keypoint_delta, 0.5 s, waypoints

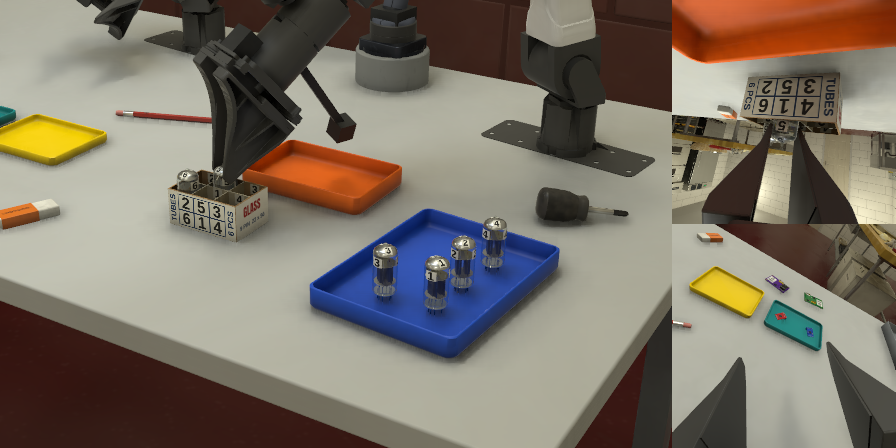R -339 389 1447, -44 35 -83, -79 -58 18, 75. L -107 453 1036, -65 66 -38, 49 0 -87, 22. Camera 506, 0 45 90, 100 0 0

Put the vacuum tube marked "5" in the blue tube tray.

R500500500 L499477500500502504504502497
